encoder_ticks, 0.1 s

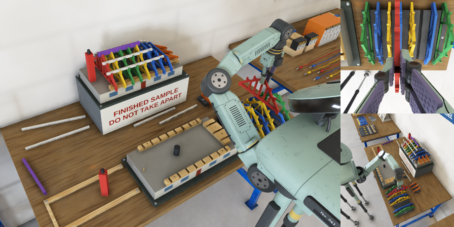R joints -10 120 70 91 59 106 -91, 558 -323 277, 1 -1 -100, -1 -100 1, 7. Torso joints 616. Base. Camera -60 701 1062, 57 -46 -68, -58 -81 7
1937,3410,2847,3084,2719,3255,1014,7,616,0,0,2048

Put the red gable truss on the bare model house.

1830,3392,2796,3166,2698,3265,1024,0,615,0,0,2048
